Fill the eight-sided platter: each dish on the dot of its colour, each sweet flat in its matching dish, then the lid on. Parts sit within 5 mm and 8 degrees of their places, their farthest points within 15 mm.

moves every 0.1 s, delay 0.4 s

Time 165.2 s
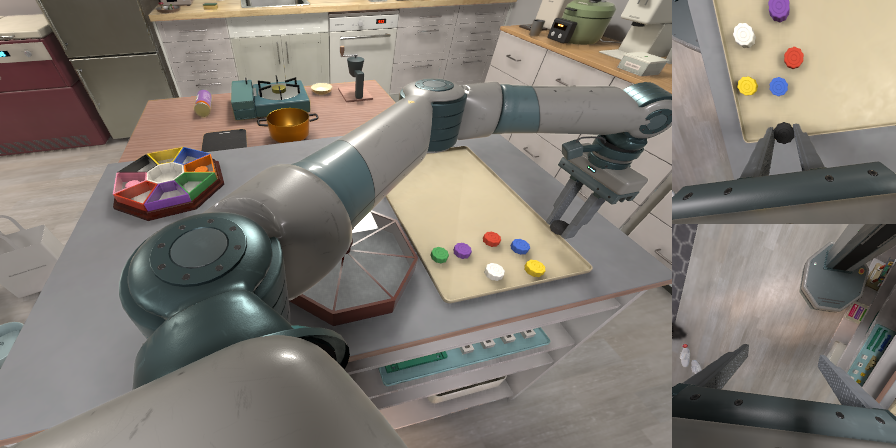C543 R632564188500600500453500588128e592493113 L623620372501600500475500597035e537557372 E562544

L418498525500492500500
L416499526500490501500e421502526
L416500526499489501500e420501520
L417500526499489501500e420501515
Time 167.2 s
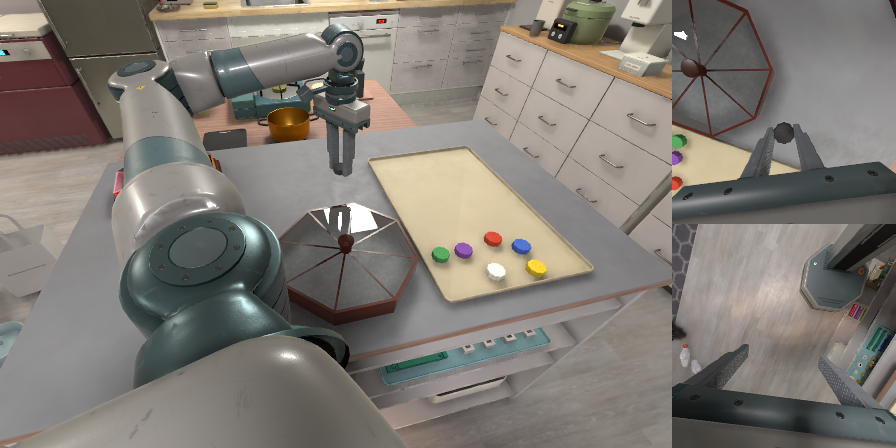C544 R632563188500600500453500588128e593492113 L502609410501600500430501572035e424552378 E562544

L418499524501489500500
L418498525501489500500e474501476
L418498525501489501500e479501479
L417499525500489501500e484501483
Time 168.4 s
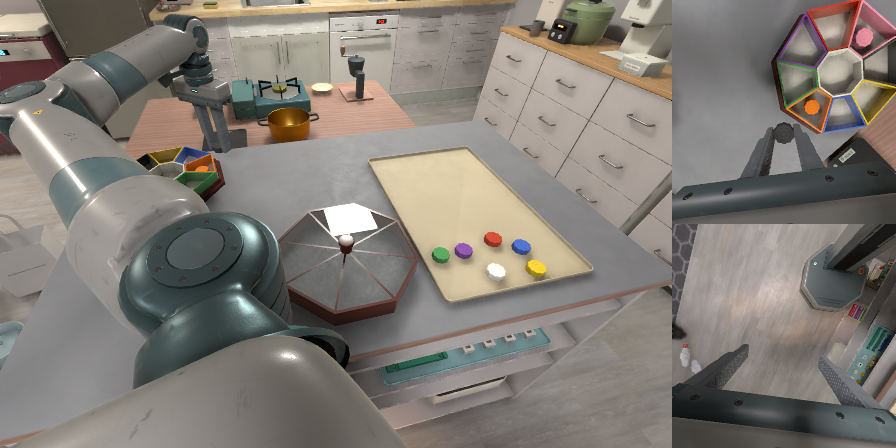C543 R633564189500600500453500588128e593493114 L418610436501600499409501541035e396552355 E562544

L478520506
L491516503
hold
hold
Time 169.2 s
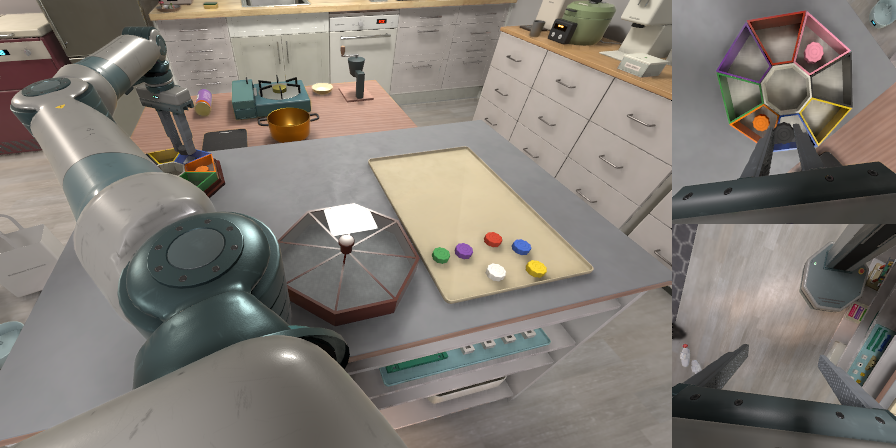C544 R633564189500600500453500588128e593493113 L392617444500600500407500537035e400553360 E562544

hold
L500498498
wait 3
B499500500
B491502500
B477506500
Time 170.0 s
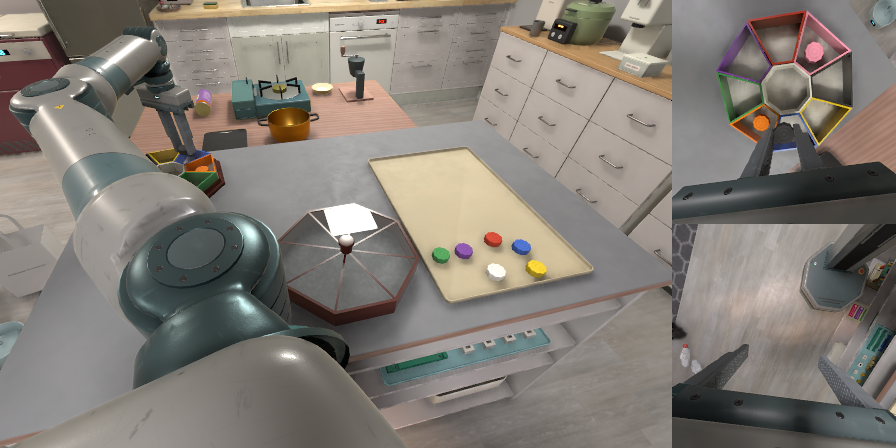C544 R633564189500600500453500588128e593493113 L392617444500600500407500537035e400553359 E562544

B462510499
B451513499
B447514499
B451513499
B462510499
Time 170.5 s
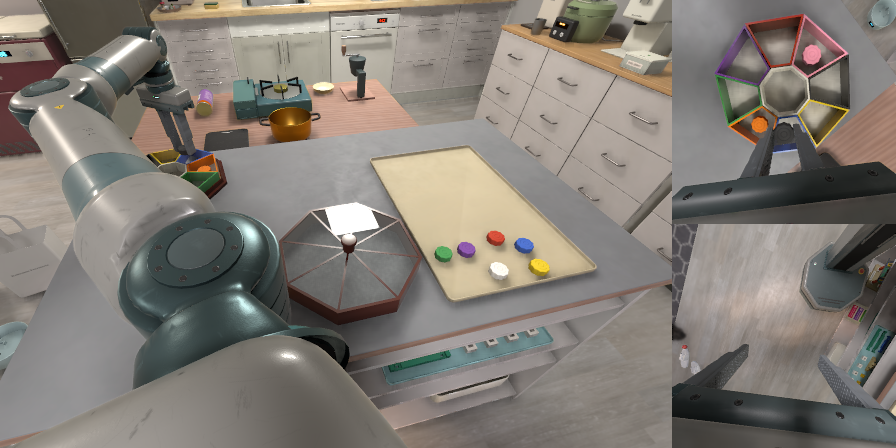C544 R632564188499600500453500588128e590492112 L392616444499600500407500537035e396553358 E562544

B476506500
hold
hold
hold
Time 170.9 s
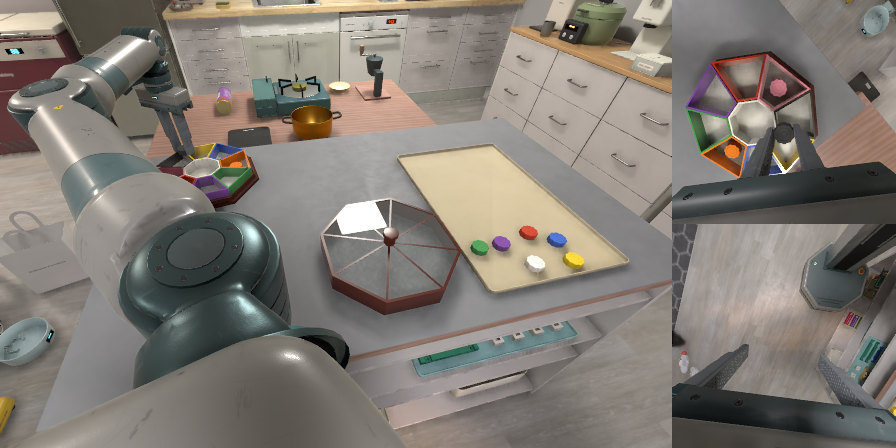C543 R633563189500600500453500588128e595493114 L393617444501600500407501537035e401553360 E562544

hold
hold
hold
hold
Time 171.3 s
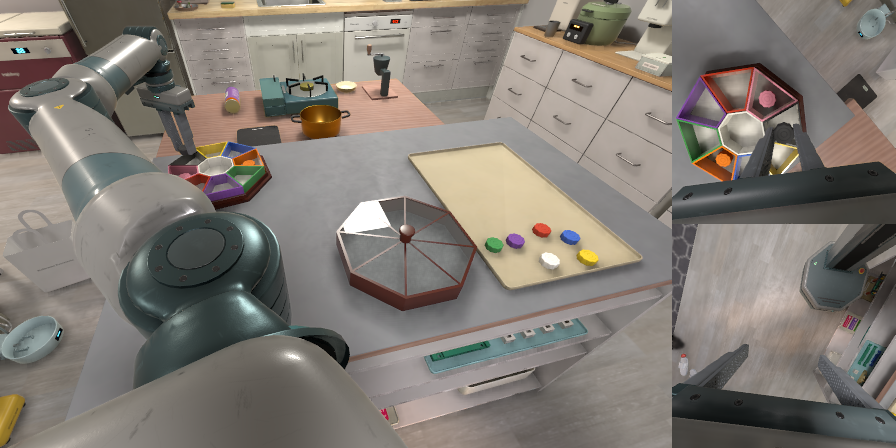C543 R633564188500600500453500588128e594493114 L393617444500600500407500537035e401553359 E562544

hold
hold
hold
hold
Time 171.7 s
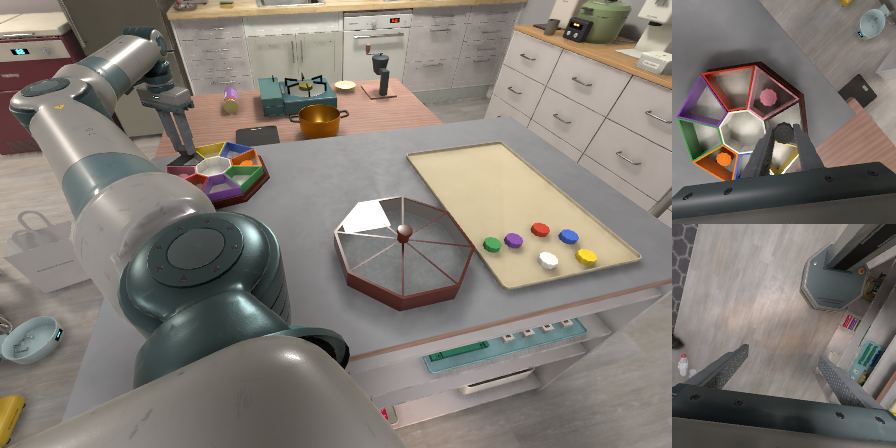C544 R633563189500600500453500588128e593492113 L392617444500600500407500537035e400553359 E562544

L499502500
L498506500
L499509500
L499510500
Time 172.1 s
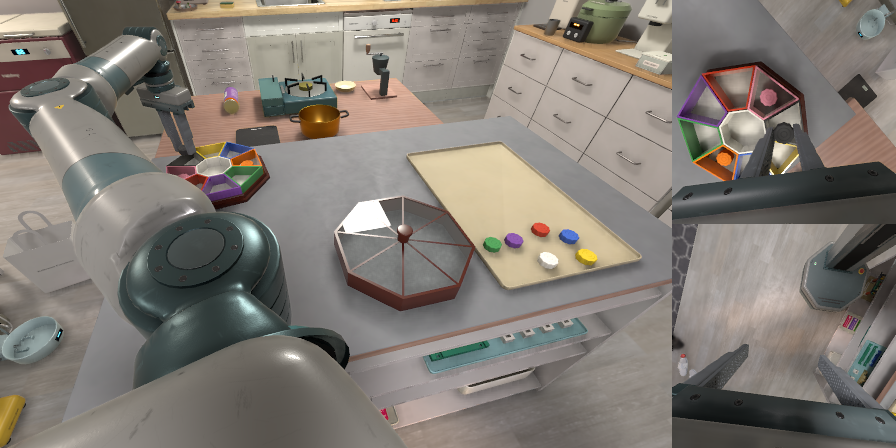C544 R633564189500600500453500588128e593493113 L392617444500600500407500537035e400553359 E562544

L499507499
hold
hold
hold
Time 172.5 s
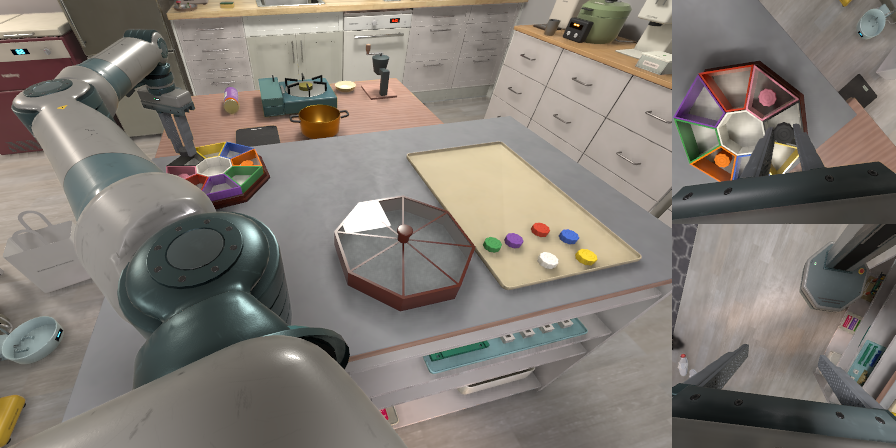C543 R633564189500600500453500588128e593493114 L392618444500600500407500537035e400553360 E562544

hold
L500504499
L500509499
L500515499
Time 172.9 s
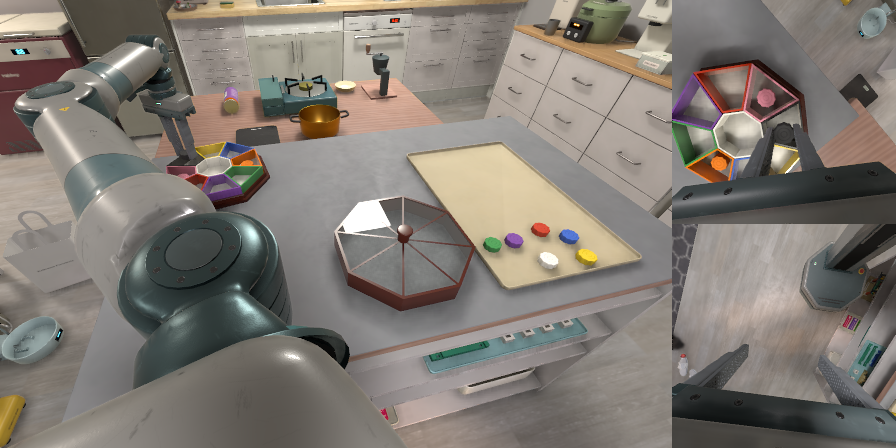C544 R633564189500600500453500588128e593493113 L392621444500600500407500537035e400554360 E562544

L499517499
L499517499
L500515499
L500511499
L500507498
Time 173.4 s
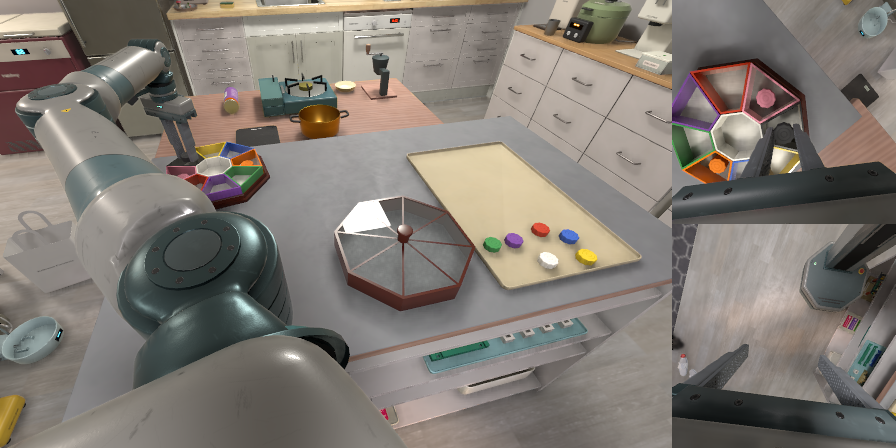C544 R633564189500600500453500588128e593493113 L392623444500600500407500537035e400555360 E562544

L499503499
L499501499
hold
L500499499
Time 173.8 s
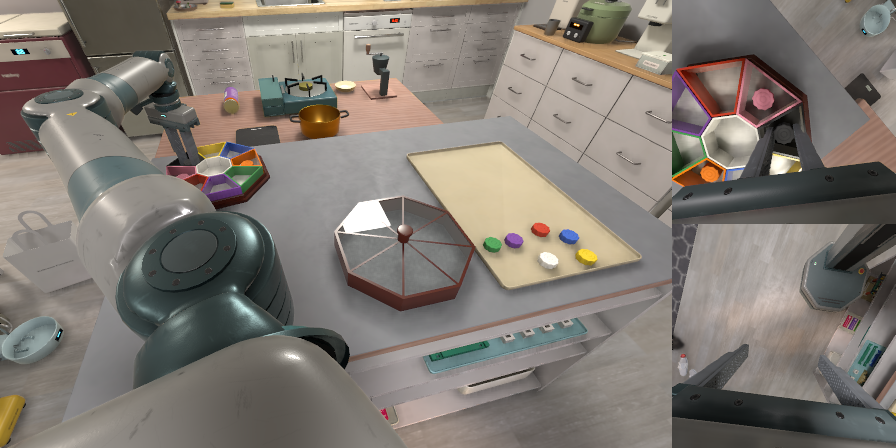C544 R633564189500600500453500588128e593493113 L392629444500600500407500537035e401557360 E562544

hold
hold
L500499499500500500505
hold
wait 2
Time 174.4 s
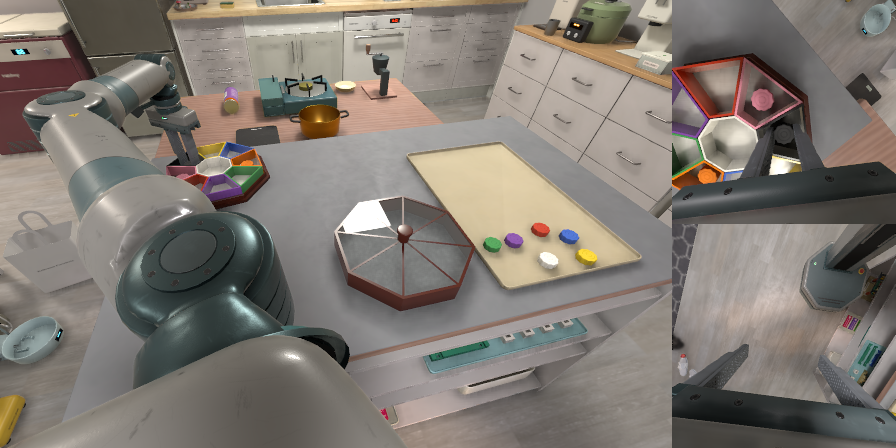C543 R633564189500600500453500588128e593493114 L392630444500600500407500537035e401557360 E562544

L499493498
L499484498
L501471498
L504459497
L513456494
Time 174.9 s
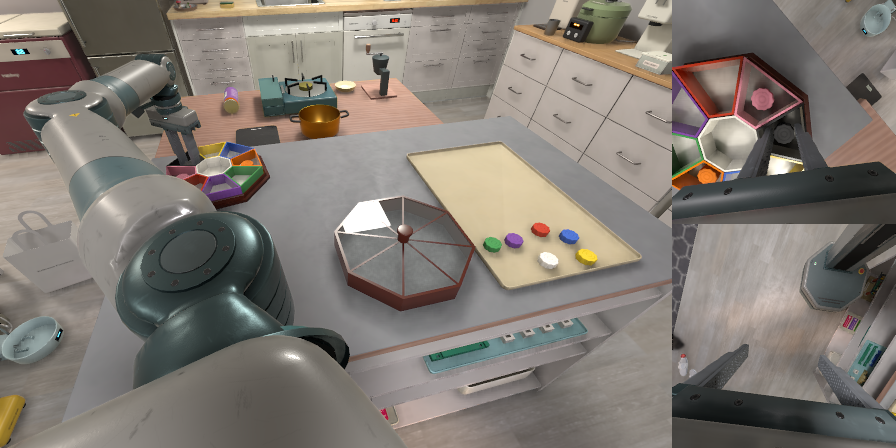C544 R633564189500600500453500588128e593492113 L392630444500600500407500537040e401557360 E562544

L524463489500501500500
L541475482500502500505
L557487476500503500500
L569494471500503500500
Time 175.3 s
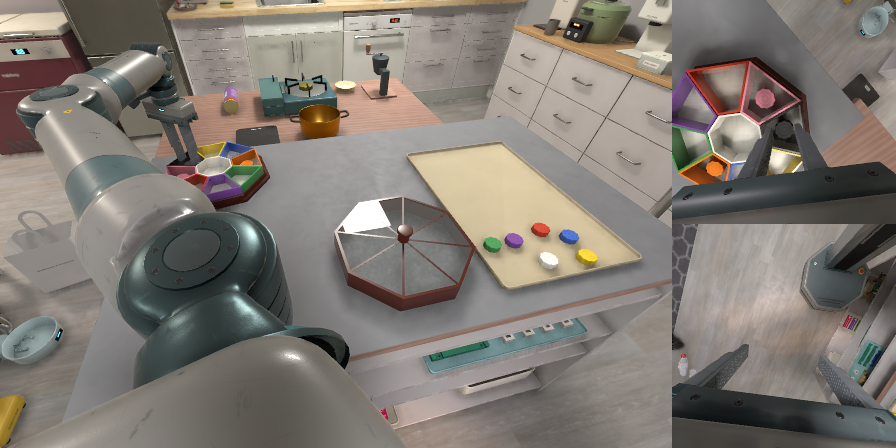C544 R633564188500600500453500588128e593493113 L393623444500600500407500537040e400554359 E562544

L576498469500504499500e492504492
L579499467499505499500e497506497
L579499467499505499500
L579499467499505499500
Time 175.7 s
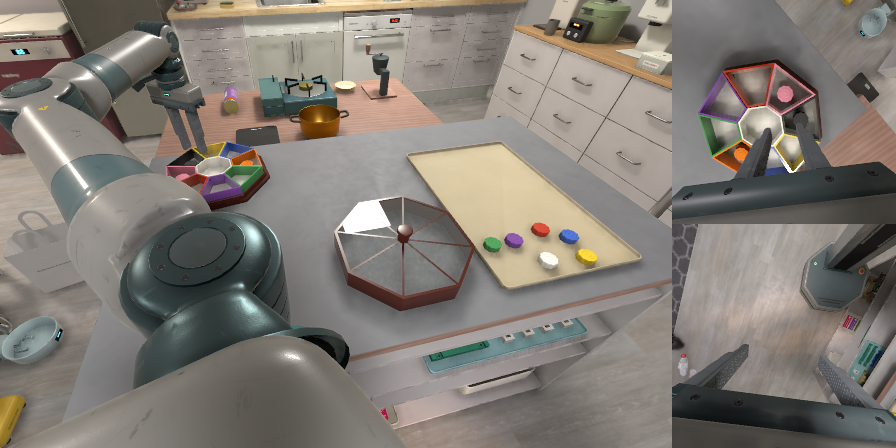C543 R633564189500600500453500588128e593492114 L404613440499600500408499539045e396551355 E562544

L580499467499505499500
L580500466499506499500
L580500466499506499500e519503521
L580500467499506499500
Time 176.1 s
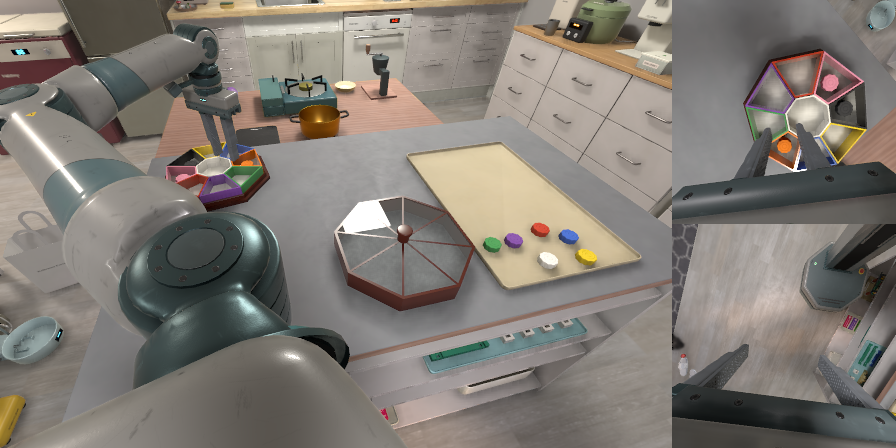C543 R633564189500600500453500588128e593492114 L426613432499600501410499543045e394553353 E562544

L580499467499506498500
L580499467500506499500
L580499467500505499500
L580499467500505499500
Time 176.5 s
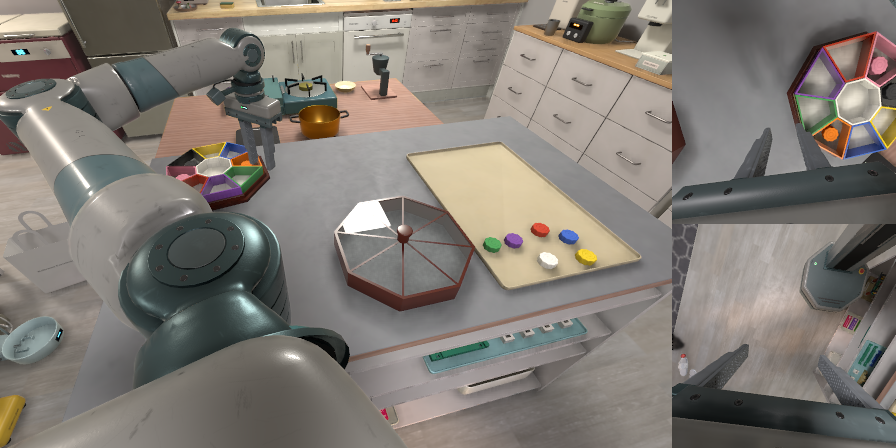C543 R633564189500600500453500588128e593492114 L455613420499600501413499549045e398552358 E562544

L579499467499505499500
L579499467499506499500
L579499467499506499500
L579499468500506499500
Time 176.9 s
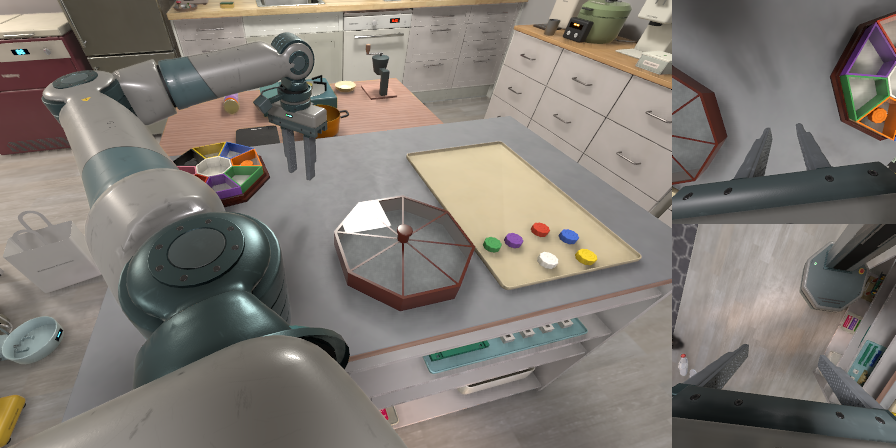C543 R633564189500600500453500588128e593492114 L481613410499600501416499554045e408552367 E562544

L578499468500505499500
Re501500501 L578499468500505499500e573500526
L578499467500505499500
L579498468500506499500
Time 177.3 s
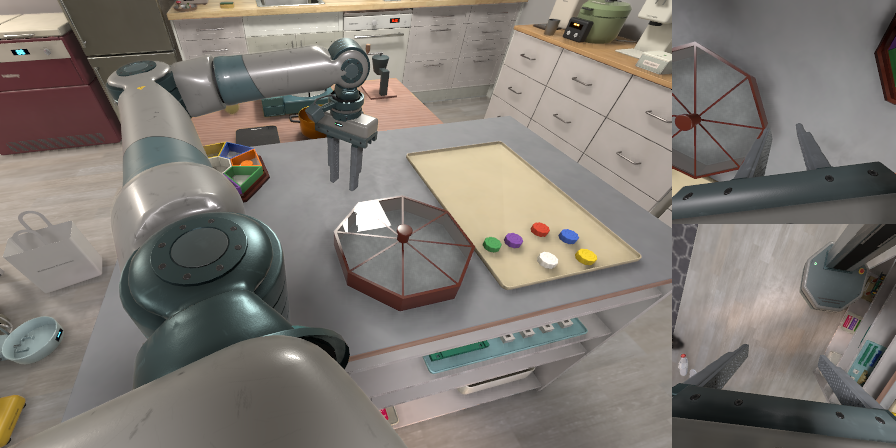C544 R633564189500600500453500588128e593492113 L508613400500600500419499559045e426552379 E562544

L578498468500506500500
L578499468500506500500
L578499467500505499500e584499501
L577500468500504499500e581499497
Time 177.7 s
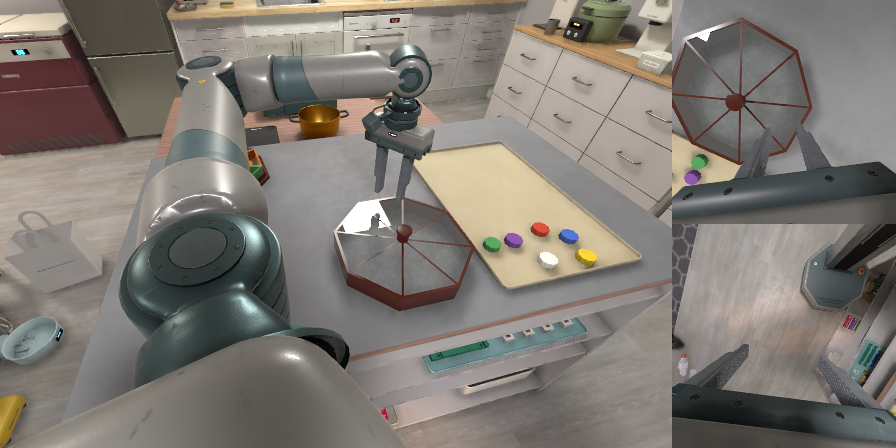C544 R632564188500600500453500588128e593492113 L534613390500600500423500564045e449553388 E562544

L575501469500503499500e579499492
L566510473e570503489
L553522478
L536531485
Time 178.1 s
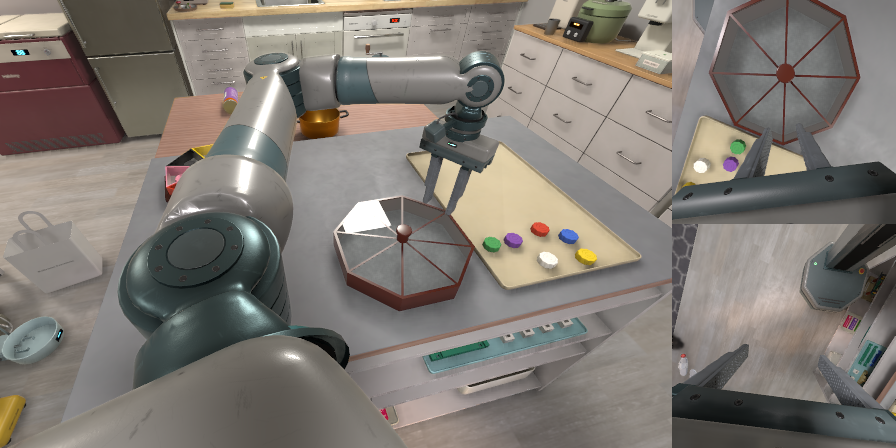C544 R632564188500600500453500588128e592493113 L556613381499600500427499568045e476553392 E562544

L520533491
L509526496
L502515499500501499500
L500506499
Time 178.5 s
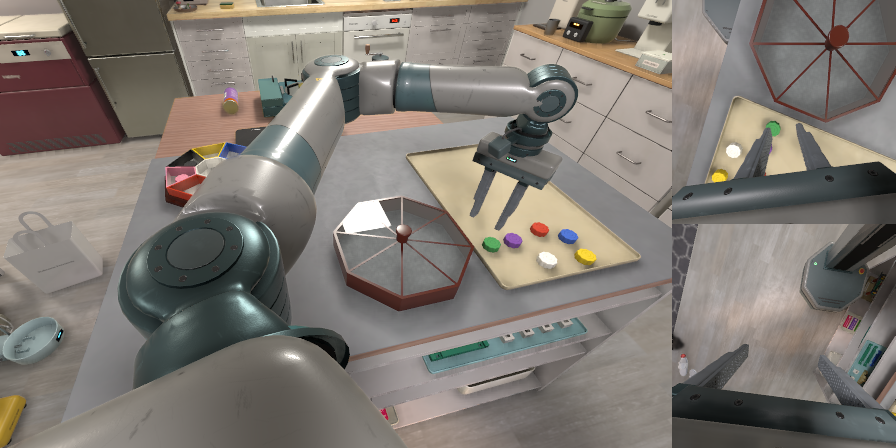C543 R632564188500600500453500588128e592493113 L582616371499600500429499571045e500553389 E562544

hold
hold
hold
hold
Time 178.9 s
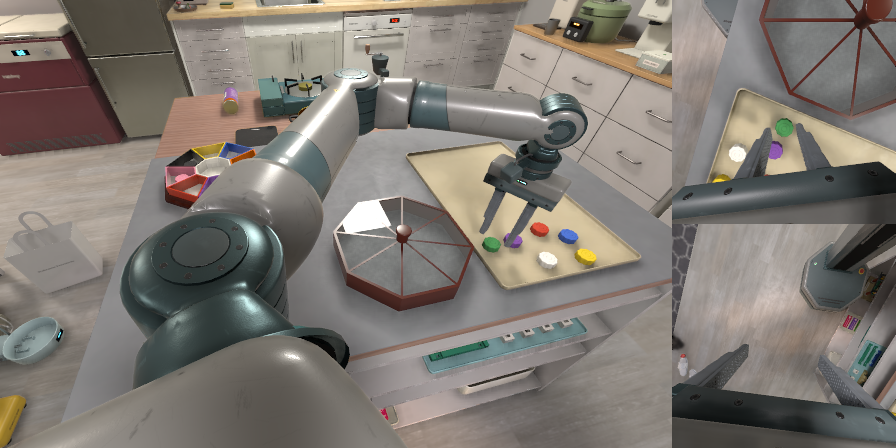C544 R632564188500600500453500588128e592493113 L588626369499600500429500571045e505558388 E562544

hold
L498499501
hold
hold
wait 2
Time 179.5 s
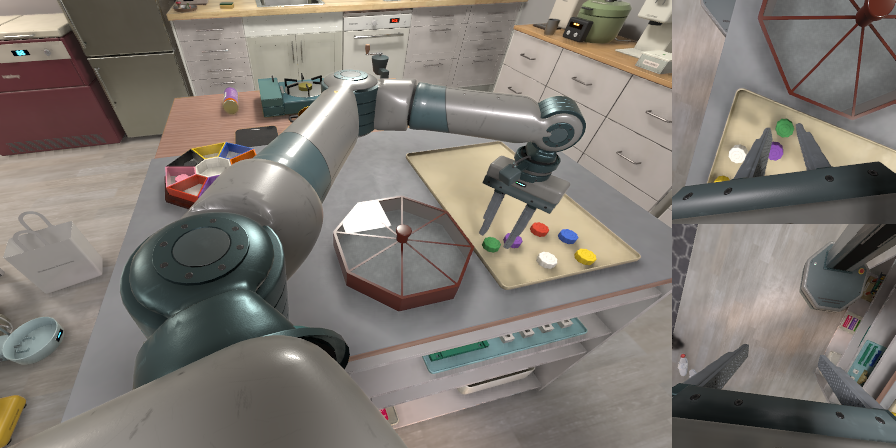C543 R632564188500600500453500588128e592493113 L588626369500600500430500571045e505558388 E562544

L499504500
L499509500
L499514500
L499515499
L499513499
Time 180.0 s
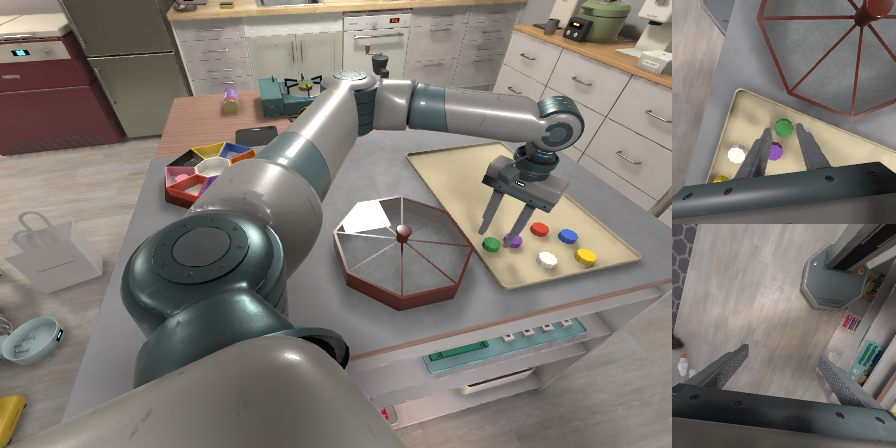C543 R632564188500600500453500588128e592493113 L588626369500600500430500571045e505558388 E562544

L499509500
L499505500
hold
hold
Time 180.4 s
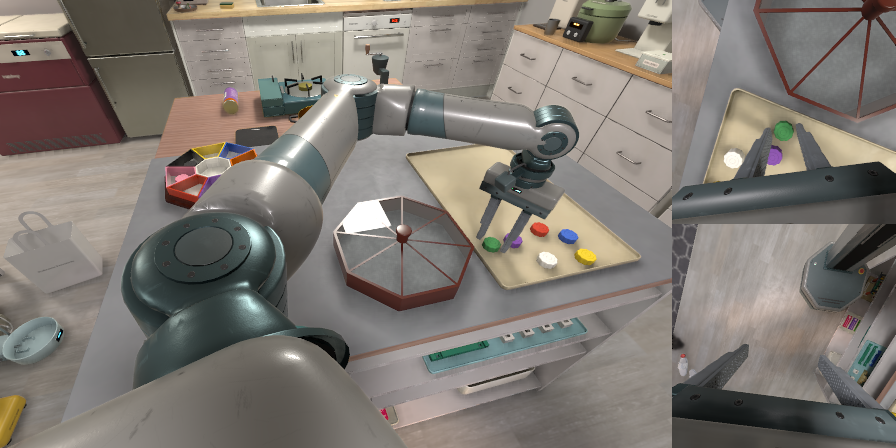C543 R632564188500600500453500588128e592493113 L588631369500600500430500571045e505560388 E562544

L499499500500499500497
hold
L500499500500500500497
hold
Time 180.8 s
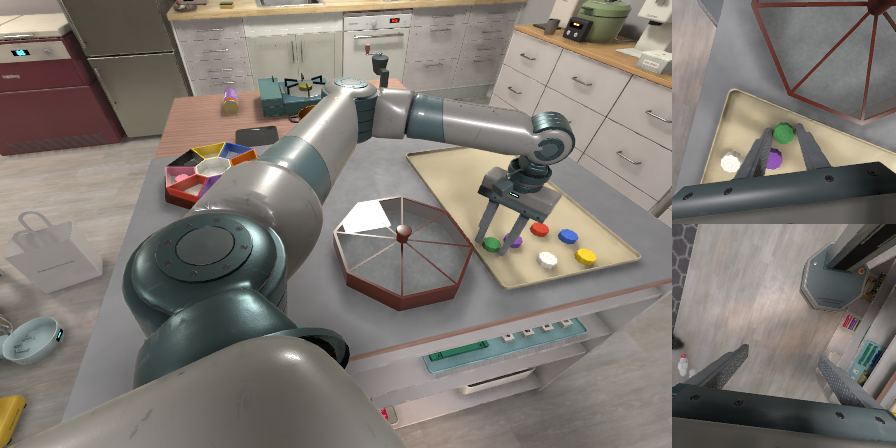C543 R632564188500600500453500588128e592493113 L588633369500600500430500571045e505561388 E562544

L499499499500500499497
hold
L499499500500500500497
L499499500
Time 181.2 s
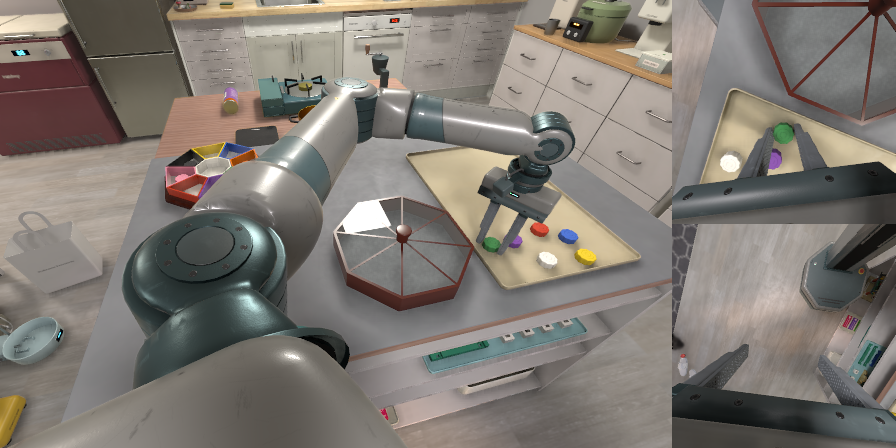C543 R632564188500600500453500588128e592493113 L588633369500600500429500571039e505561388 E562544

hold
hold
L499489499
L498478500
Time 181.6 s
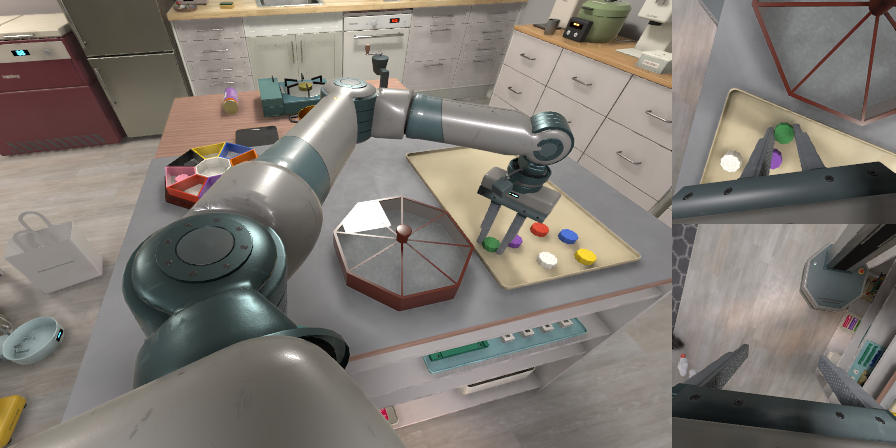C543 R632564188500600500453500588128e592493113 L588633369500600500429500571035e504561388 E562544

L494462502e497480502
L486452505500499500500
L471455510500498500500
L455465516500497500500
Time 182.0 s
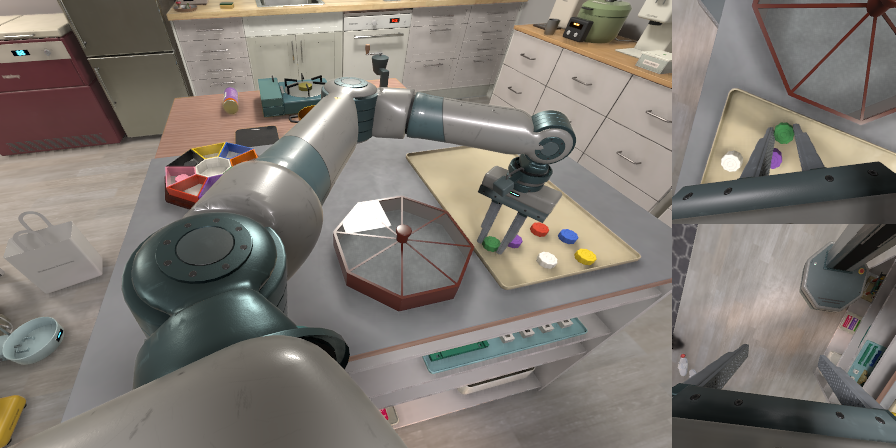C543 R632564188500600500453500588128e592493113 L588632369500600500430500571035e505561388 E562544

L439479523500496500500
L428489527500495500500
L421496530500494500500
L418499530500493501500
